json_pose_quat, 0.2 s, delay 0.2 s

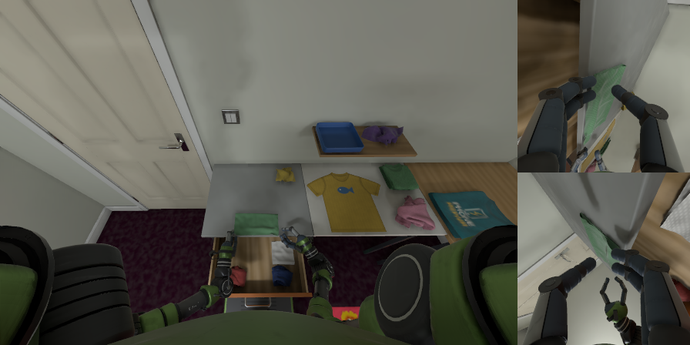R 358 -132 843, 58 69 -42, -62 3 -79, 21, tips 0 -20 145, 12 19 146, -12 18 146. L 347 133 840, 80 -11 -58, 59 10 80, 21, tips 0 20 146, 12 -19 147, -12 -18 147. Base. Head 0 55. Camera 103 0 1760, 57 0 -82, 0 -100 0
{"right": {"position": [0.358, -0.132, 0.843], "rotation": [0.534, -0.693, 0.482, -0.049], "gripper": 0.021, "thumb": [0.000, -0.020, 0.145], "index": [0.012, 0.019, 0.146], "middle": [-0.012, 0.018, 0.146]}, "left": {"position": [0.347, 0.133, 0.840], "rotation": [0.370, 0.616, 0.642, 0.266], "gripper": 0.021, "thumb": [0.000, 0.020, 0.146], "index": [0.012, -0.019, 0.147], "middle": [-0.012, -0.018, 0.147]}, "base": [0.000, 0.000, 0.000], "head": [-0.001, 0.959]}

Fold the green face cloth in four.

{"right": {"position": [0.408, -0.132, 0.863], "gripper": 0.031, "thumb": [0.000, -0.024, 0.145], "index": [0.012, 0.023, 0.146], "middle": [-0.012, 0.024, 0.146]}, "left": {"position": [0.353, 0.127, 0.863], "rotation": [0.330, 0.591, 0.707, 0.206], "gripper": 0.061, "thumb": [0.000, 0.040, 0.146], "index": [0.012, -0.039, 0.147], "middle": [-0.012, -0.039, 0.147]}}
